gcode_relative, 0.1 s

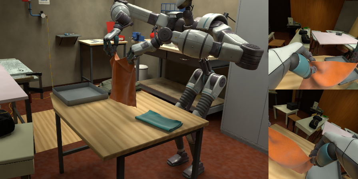R 691 -113 1065, -1 14 -99, 100 5 0, 0, tips 19 51 153, 31 61 155, 5 63 156. L 691 126 1064, 1 -65 -76, -100 -2 0, 0, tips 23 -54 151, 32 -71 155, 7 -64 152. Base. Camera 1519 1389 1372, -53 -79 -31, -83 55 3

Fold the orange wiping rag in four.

G4 P0
